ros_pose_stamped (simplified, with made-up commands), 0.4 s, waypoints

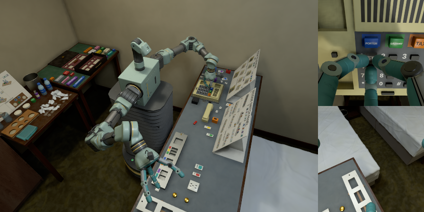R 485 -683 437, 76 -43 -49, -64 -63 -44, 142, tips 0 -82 147, 71 41 147, -71 41 147. L 426 378 62, 0 0 -100, 51 -86 0, 7, tips 0 11 147, 10 -6 147, -10 -6 147. Base. Camera 640 -960 1182, -32 62 -71, 91 41 -6
right_pose: {position: {x: 0.4847, y: -0.6828, z: 0.4370}, orientation: {x: -0.747, y: 0.431, z: -0.506, w: 0.001}}
right_gripper: {position: 0.1421}
right_thumb: {thumb_x: 0.0000, thumb_y: -0.0819, thumb_z: 0.1467}
right_index: {index_x: 0.0707, index_y: 0.0408, index_z: 0.1467}
right_middle: {middle_x: -0.0708, middle_y: 0.0408, middle_z: 0.1467}
left_pose: {position: {x: 0.4261, y: 0.3775, z: 0.0622}, orientation: {x: -0.965, y: -0.262, z: 0.000, w: 0.000}}
left_gripper: {position: 0.0072}
left_thumb: {thumb_x: 0.0000, thumb_y: 0.0109, thumb_z: 0.1468}
left_index: {index_x: 0.0102, index_y: -0.0061, index_z: 0.1470}
left_middle: {middle_x: -0.0104, middle_y: -0.0060, middle_z: 0.1469}
base: {forward: 0.0000, left: 0.0000, turn_left: 0.000}

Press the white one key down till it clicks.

right_pose: {position: {x: 0.4841, y: -0.6832, z: 0.4370}, orientation: {x: -0.747, y: 0.431, z: -0.507, w: 0.001}}
right_thumb: {thumb_x: 0.0000, thumb_y: -0.0818, thumb_z: 0.1467}
right_middle: {middle_x: -0.0707, middle_y: 0.0408, middle_z: 0.1468}
left_pose: {position: {x: 0.4267, y: 0.3772, z: 0.0472}, orientation: {x: -0.965, y: -0.261, z: 0.000, w: 0.000}}
left_gripper: {position: 0.0000}
left_thumb: {thumb_x: 0.0000, thumb_y: 0.0044, thumb_z: 0.1468}
left_index: {index_x: 0.0026, index_y: -0.0017, index_z: 0.1457}
left_middle: {middle_x: -0.0037, middle_y: -0.0017, middle_z: 0.1455}
base: {forward: 0.0000, left: -0.0001, turn_left: 0.000}
